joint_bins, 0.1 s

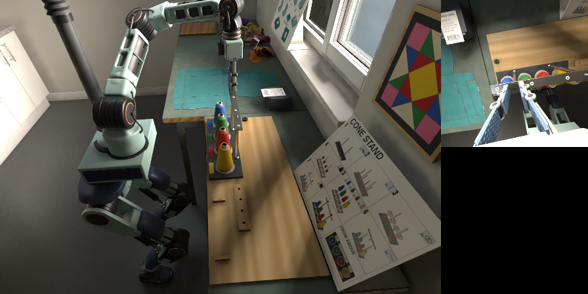R joints -81 61 -106 99 59 99 150, 436 186 250, 1 0 -100, 10 -100 0, 24. Torso joints 278. Base. Camera 352 -696 727, 2 74 -67, 100 -6 -3

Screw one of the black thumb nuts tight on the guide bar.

127 124 131 128 125 124 110 40 128 128 128 128
